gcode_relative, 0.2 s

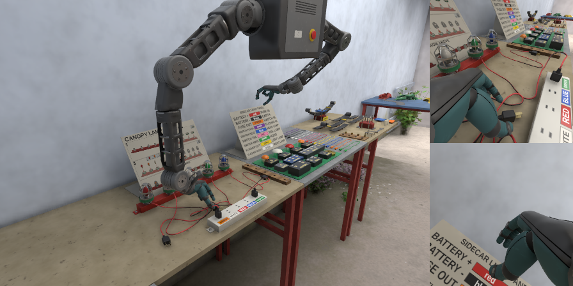R 318 -272 326, 57 10 -82, 80 15 58, 42, tips 15 18 124, 24 75 126, 6 75 125, -10 40 66. L 21 400 39, -40 -40 -83, -72 69 1, 26, tips 15 -18 124, 15 -76 125, 6 -44 74, -10 -40 66. Base. Camera -649 974 588, 71 -63 -32, -67 -74 -2

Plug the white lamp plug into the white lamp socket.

T1 G91 G1 X0.0 Y0.0 Z0.0 A0.0 B0.0 C0.0 S41.6
T2 G91 G1 X9.0 Y2.2 Z26.3 A0.0 B0.0 C0.0 S26.1
